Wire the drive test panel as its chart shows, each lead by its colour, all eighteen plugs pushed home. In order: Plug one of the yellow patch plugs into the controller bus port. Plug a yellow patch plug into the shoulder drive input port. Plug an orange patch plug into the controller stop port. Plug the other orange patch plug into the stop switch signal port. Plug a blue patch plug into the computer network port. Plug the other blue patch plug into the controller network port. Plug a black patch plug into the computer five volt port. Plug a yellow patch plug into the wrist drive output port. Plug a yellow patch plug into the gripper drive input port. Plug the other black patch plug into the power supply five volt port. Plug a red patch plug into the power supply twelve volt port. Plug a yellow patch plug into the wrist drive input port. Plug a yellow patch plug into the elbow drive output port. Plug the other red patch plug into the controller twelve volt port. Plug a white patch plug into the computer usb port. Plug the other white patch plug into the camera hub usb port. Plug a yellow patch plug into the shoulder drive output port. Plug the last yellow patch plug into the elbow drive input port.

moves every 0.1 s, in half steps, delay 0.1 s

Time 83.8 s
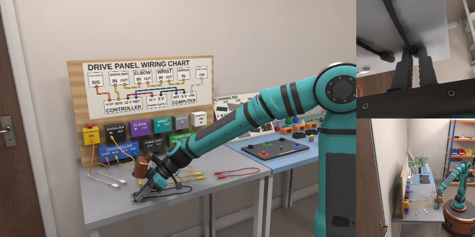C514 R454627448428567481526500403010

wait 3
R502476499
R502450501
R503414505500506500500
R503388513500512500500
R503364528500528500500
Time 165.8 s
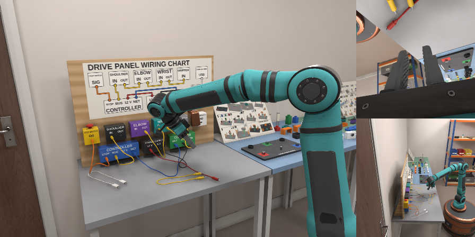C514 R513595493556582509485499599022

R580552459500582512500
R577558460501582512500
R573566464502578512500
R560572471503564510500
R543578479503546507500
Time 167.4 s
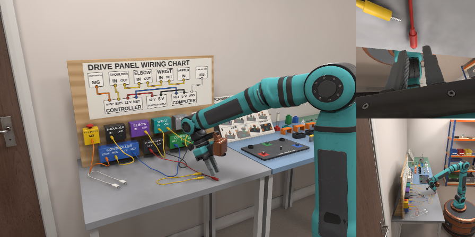C514 R534622483538588473558500582022

R503528498
R503514498
hold
hold
R503498500500498500478
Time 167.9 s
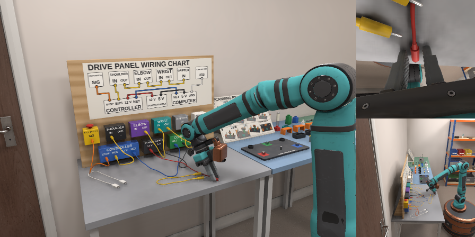C514 R534628482538588473558500582022

hold
hold
R502498499
hold
hold
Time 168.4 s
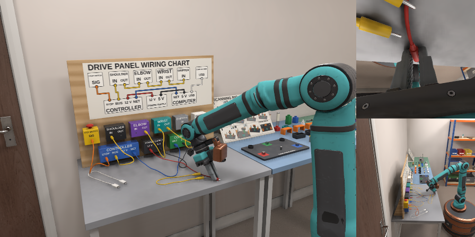C514 R534628483539588473557500582011

R503480500501496502500
R505464507501488502500
R511460519501468502500
R518470534500448500500
R523486545499432498500
R524492551499424498500
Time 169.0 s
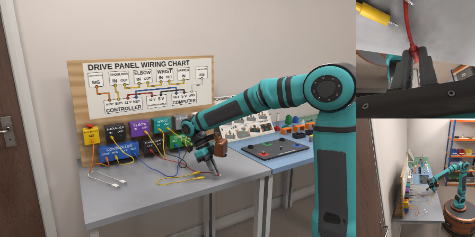C514 R535623485541589479546500589011

R524496551502420499500
R523498552502420499500
R520504547502426500500
R516512541502436500500
R513524529502454500500
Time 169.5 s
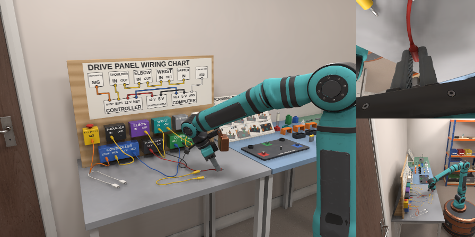C514 R539623495547588502495501600011

R508532515
R505526505
hold
hold
hold
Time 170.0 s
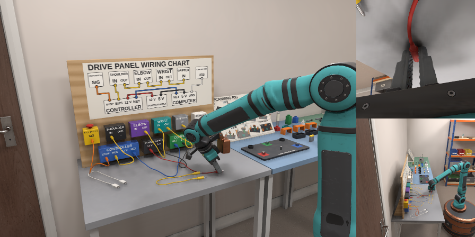C514 R541628499546588512475500597011

hold
R502498499500498500515
R502498499500498500505
hold
hold
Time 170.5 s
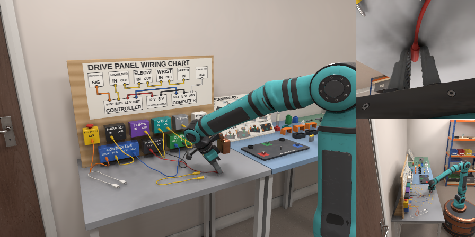C514 R541628499546588512474500597016

hold
hold
R502498499503500490500
R502498499505500481500
R502496501510500463500
R502494501512500454500
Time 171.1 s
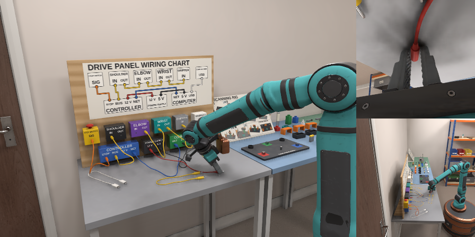C514 R541628499551585514474500597016

R502494501512500454500
R501496498510500461500
R502496499507500475500
hold
hold
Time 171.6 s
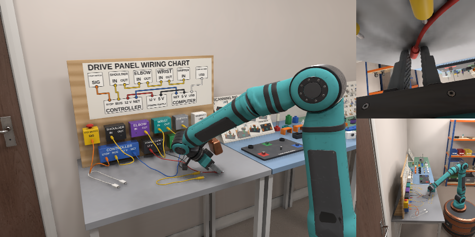C514 R541628499571568519474500597016

hold
hold
R502498499500500500492
R502498499502500501492
R502498499502500501492
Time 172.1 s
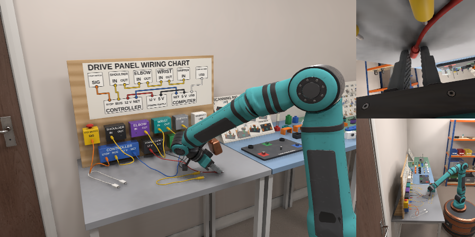C514 R541627499572567519474500597011

R501498498500500500494
R501498498500500500494
R501498498500500500495
hold
R502498499
hold
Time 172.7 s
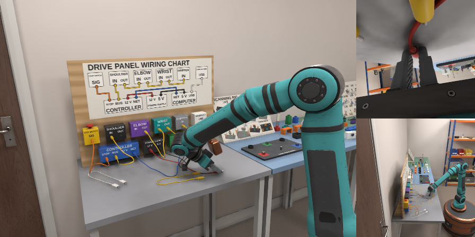C514 R541627499572567520474500597011

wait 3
R502476499
R501452498500498500500
R493420496500488500500
R483398493500474500500
R465390490500452500500
R448392485500434500500
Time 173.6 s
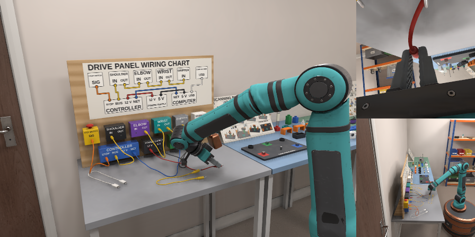C514 R540618499571567523469500595011

R429412483500422500500
R414432479502416501500
R400460477502414501500
R389478477502412501500
R380490475501412501500
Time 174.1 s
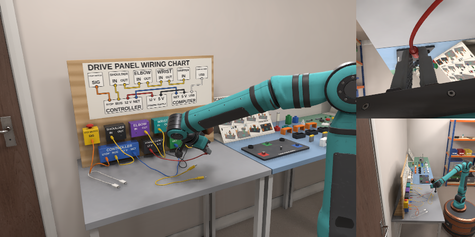C514 R526601496551567554427500569011

R375494473500412503500
R373496471499412503500
R372496470499412503500
R372496466501412502500
R371496466500412502500
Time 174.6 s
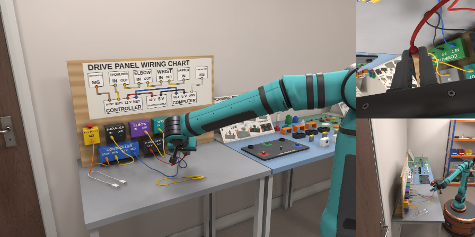C514 R501600491513567573401501516011

R365498476500416502500
R360504492500426502500
R361512522500446502500
R365520551
R371524574
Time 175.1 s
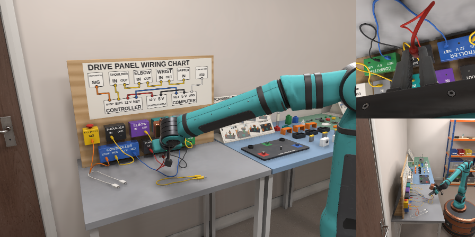C514 R474600488474567570407501464011

R374528585
R378530590
R382532591
R389534590
R399534588
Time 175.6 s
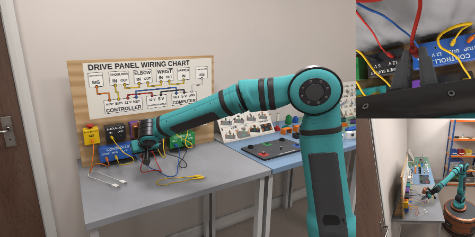C514 R449606503470567568409501459011

R420530580
R440528569
R457524560
R465524557
R473522554
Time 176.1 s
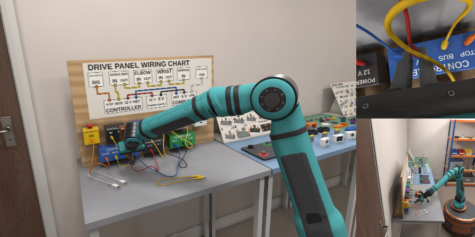C514 R433613519470567568409501459011

R478520547
R486512531
hold
hold
hold
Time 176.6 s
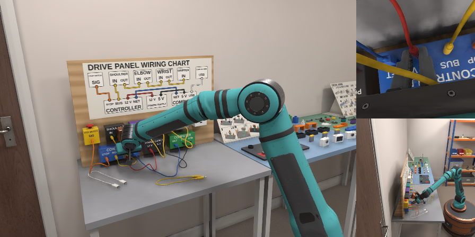C514 R428617528469567568409500459011

hold
R500498504497498501500
R499496508496496500500
R497496512494496499500
R498496510
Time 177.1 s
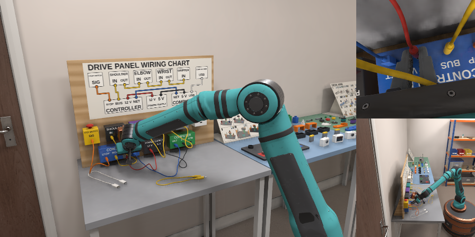C514 R428617528469568567409500458011

R498496510
R497496507
hold
hold
hold
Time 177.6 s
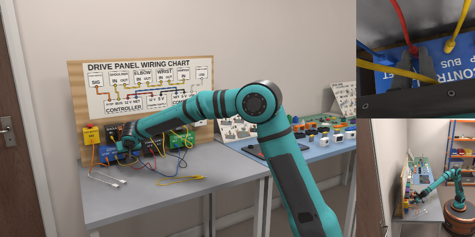C514 R427617530469569565410500457011

R499498506
R497498512
R495498515
R494498517
R494498517
R497498512
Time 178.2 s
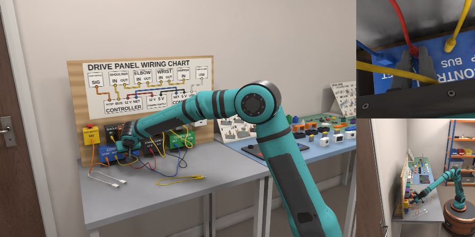C514 R426617531468569565410499457011

R497498505
R500498500
R501498498
R504498497
hold
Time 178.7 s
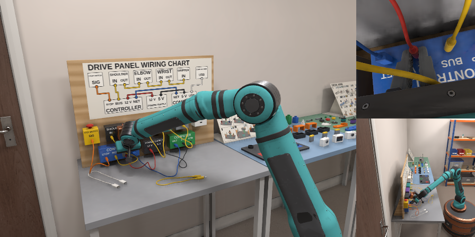C514 R426617532469569565410499457011

hold
hold
R503498499500500500514
R503498499500500500511
hold
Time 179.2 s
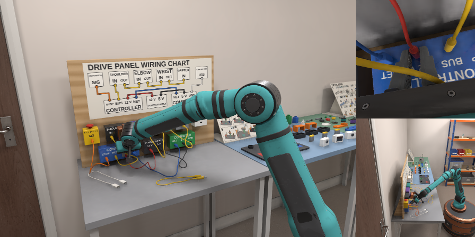C514 R426617532468569565410499457024

hold
R505488489
R512472475
R526448455
R541424433
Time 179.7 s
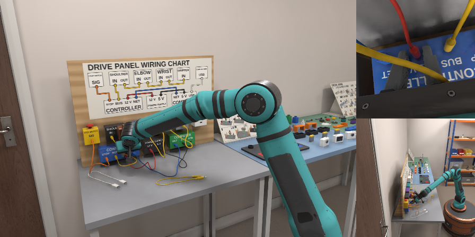C514 R427616530468569565410499456022

R553410417500498500500
R562404408498496499500
R561414396497484496504
R558432382494470495500
R551454371492452494500
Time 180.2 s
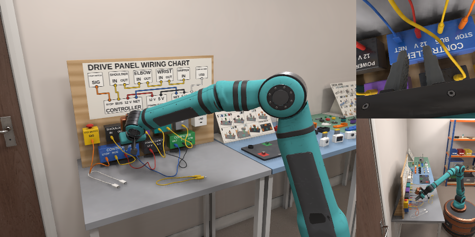C514 R436600515467569564411499454026

R543474363489438491500
R531488372488428490500
R517496391487424487500
R506500416487422488500
R495502441488422486500
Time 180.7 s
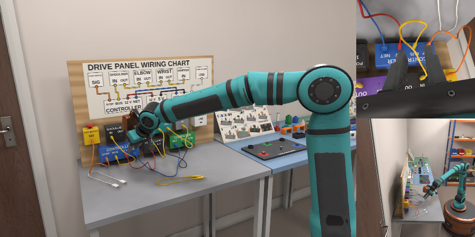C514 R444594490450575543436501423026

R490502456490420485500
R488500461493416483500
R488500460495412483500
R492502457497410482500
R494504456499410482500
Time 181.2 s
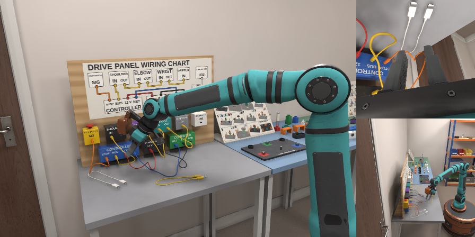C514 R443595480445583509485501401026

R495506460502412482500
R493508465504412482500
R494508472506412483500
R493510478509410482500
R493512483511410483500
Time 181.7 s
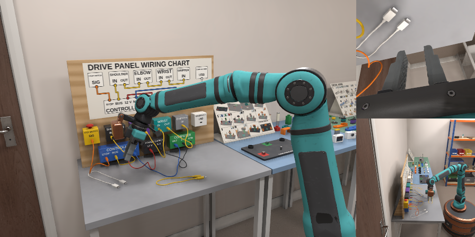C514 R441597472460589481544501410026

R491514485513410484500
R490514487515412486500
R489516488516412488500
R488516494517412490500
R486516496517412493500
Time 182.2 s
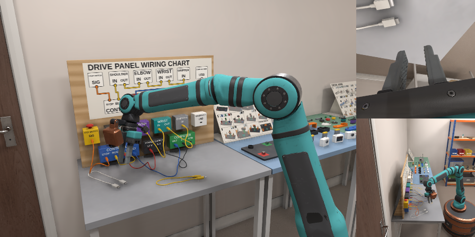C514 R439600469484595472588501452026

R484516498517412495500
R484518500518414498500
R482518502520414499500
R480520504520414504500
R477520509519412506500
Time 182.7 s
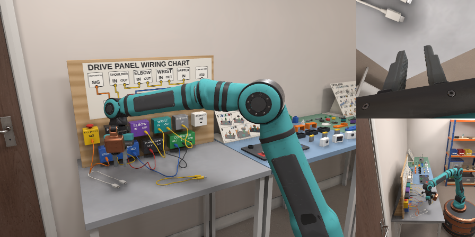C514 R436604469502598481599500511026

R474520514519412509500
R468524522518412509500
R466532527515418510500
R467550526512428511500
R474564520509444511500
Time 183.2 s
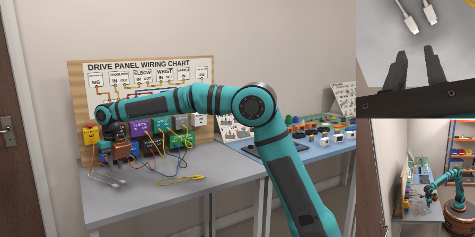C514 R430609472504600495575500566026

R485570514507464507500
R494558505
R498536501
hold
hold
